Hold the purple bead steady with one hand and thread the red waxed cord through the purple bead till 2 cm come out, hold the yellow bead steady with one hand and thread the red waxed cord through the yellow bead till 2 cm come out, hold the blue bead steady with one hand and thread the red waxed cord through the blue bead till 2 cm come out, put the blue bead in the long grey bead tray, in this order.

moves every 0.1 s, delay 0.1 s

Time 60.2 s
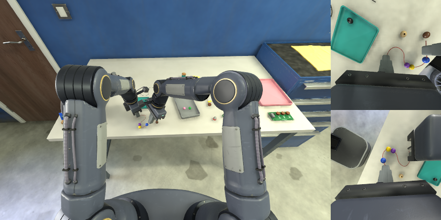C549 R480655363469595492447490584000e542559317 L461662379509599504547500412000e454553315

hold
hold
hold
hold
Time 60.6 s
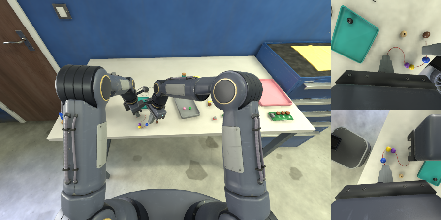C549 R480655363469595492447490584000e542559317 L461662379509599504547500412000e454553315

hold
hold
hold
hold
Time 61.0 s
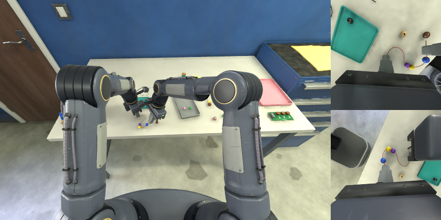C549 R480655363469595492447490584000e542559317 L461662379509599504547500412000e454553315

hold
hold
hold
hold
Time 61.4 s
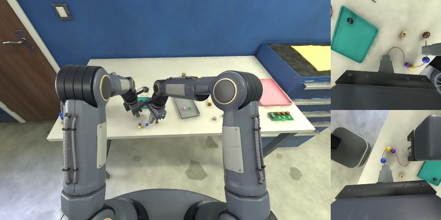C549 R480655363469595492447490584000e542559317 L461662379509599504547500412000e454553315

R500497499 L500499499
R500494499 L500496499
R501490499 L498490498501500500500
R502487498500500499500 L496484496501500499500
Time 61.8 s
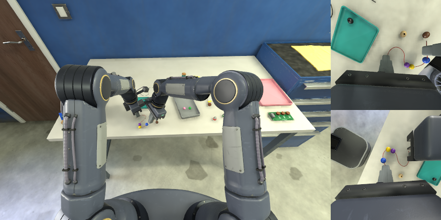C549 R480654363469595492447490584000e543558316 L461661379509599504547500412000e454552314

R503483498499500498500 L494478494501501498500
R504479498499500497500 L492474494502501497500
R505476498499500496500 L490470493502500497500
R505476498498500496500 L488468491502500497500
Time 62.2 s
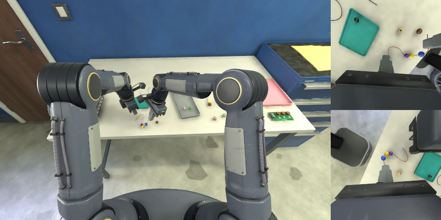C549 R481646362472596491447493585000e542555313 L458651377513599507546500411000e449546307

R505476498498500496500 L488468491502501496500
R505478498499500496500 L488471492502501496500
R505479497499500496500 L489473492502500497500
R505483498499500496500 L491477493501500498500
